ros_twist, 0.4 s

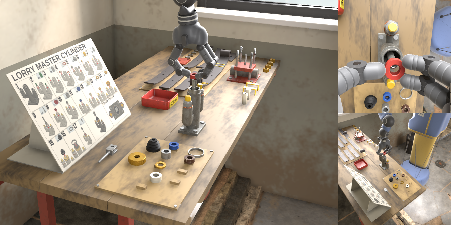R 725 -163 182, -15 -9 -98, -92 37 11, 20, tips 0 -24 159, 15 19 160, -15 19 160. Base. Camera 775 1106 629, 2 -91 -41, -100 -3 2

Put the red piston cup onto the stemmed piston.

twist: {linear: {x: -0.002, y: -0.005, z: -0.011}, angular: {x: 0.00, y: 0.00, z: 0.00}}
gripper: {position: 0.017}
thumb: {thumb_x: 0.000, thumb_y: 0.000, thumb_z: 0.000}
index: {index_x: 0.000, index_y: 0.000, index_z: 0.000}
middle: {middle_x: 0.000, middle_y: 0.000, middle_z: 0.000}
cmd_vel: {linear: {x: 0.000, y: 0.000}, angular: {z: 0.000}}
